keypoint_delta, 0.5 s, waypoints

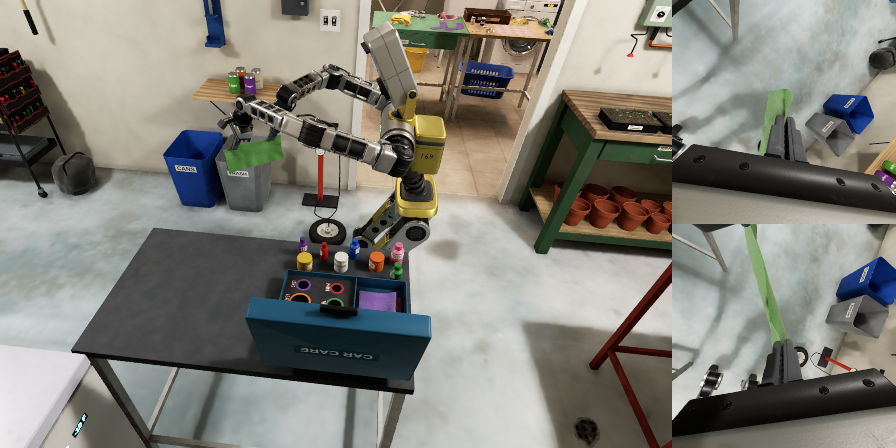R -227 808 1472, -34 92 19, -46 -34 82, 2. L -361 810 1394, -35 92 19, -46 -34 82, 2. Base. Camera 1040, 2 65 76, 100 -4 0

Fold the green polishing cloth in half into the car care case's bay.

R500500500498498504502501497 L500500500498498504502501496 B359500502
